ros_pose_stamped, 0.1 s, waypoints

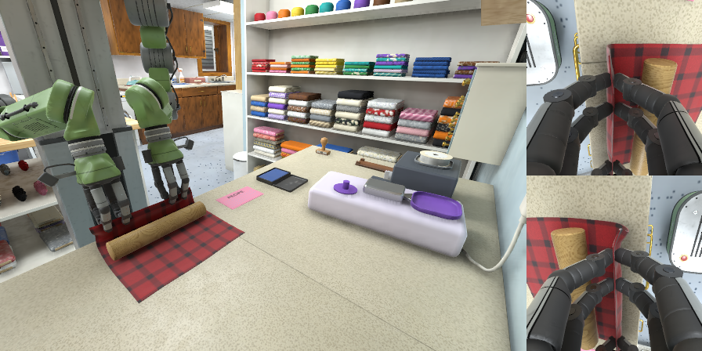R 383 -115 44, 28 0 -96, -96 0 -28, 0, tips 18 -5 148, 18 8 148, -18 7 148, -18 -6 148. L 383 36 44, 27 0 -96, 96 0 27, 0, tips 18 4 147, 18 -9 148, -18 -9 148, -18 7 148. Base. Camera 917 -250 358, -58 70 -41, 77 64 1
right_pose: {position: {x: 0.3832, y: -0.1151, z: 0.0445}, orientation: {x: -0.701, y: 0.699, z: -0.101, w: 0.100}}
right_gripper: {position: 0.0000}
right_thumb: {thumb_x: 0.0180, thumb_y: -0.0054, thumb_z: 0.1481}
right_index: {index_x: 0.0184, index_y: 0.0076, index_z: 0.1481}
right_middle: {middle_x: -0.0184, middle_y: 0.0073, middle_z: 0.1480}
right_ring: {ring_x: -0.0184, ring_y: -0.0061, ring_z: 0.1483}
left_pose: {position: {x: 0.3829, y: 0.0357, z: 0.0444}, orientation: {x: 0.701, y: 0.699, z: 0.096, w: 0.099}}
left_gripper: {position: 0.0000}
left_thumb: {thumb_x: 0.0182, thumb_y: 0.0044, thumb_z: 0.1475}
left_index: {index_x: 0.0184, index_y: -0.0090, index_z: 0.1479}
left_middle: {middle_x: -0.0184, middle_y: -0.0085, middle_z: 0.1481}
left_ring: {ring_x: -0.0184, ring_y: 0.0067, ring_z: 0.1479}
base: {forward: 0.0000, left: 0.0000, turn_left: 0.000}

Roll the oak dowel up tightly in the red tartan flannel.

right_pose: {position: {x: 0.4129, y: -0.1112, z: 0.0681}, orientation: {x: -0.704, y: 0.710, z: -0.015, w: 0.010}}
right_thumb: {thumb_x: 0.0184, thumb_y: 0.0164, thumb_z: 0.1362}
right_index: {index_x: 0.0184, index_y: -0.0219, index_z: 0.1313}
right_middle: {middle_x: -0.0184, middle_y: -0.0220, middle_z: 0.1312}
right_ring: {ring_x: -0.0184, ring_y: 0.0234, ring_z: 0.1312}
left_pose: {position: {x: 0.4121, y: 0.0397, z: 0.0684}, orientation: {x: 0.711, y: 0.703, z: 0.010, w: 0.010}}
left_thumb: {thumb_x: 0.0184, thumb_y: -0.0161, thumb_z: 0.1359}
left_index: {index_x: 0.0184, index_y: 0.0209, index_z: 0.1311}
left_middle: {middle_x: -0.0184, middle_y: 0.0203, middle_z: 0.1310}
left_ring: {ring_x: -0.0184, ring_y: -0.0219, ring_z: 0.1308}
base: {forward: 0.0000, left: -0.0008, turn_left: 0.000}
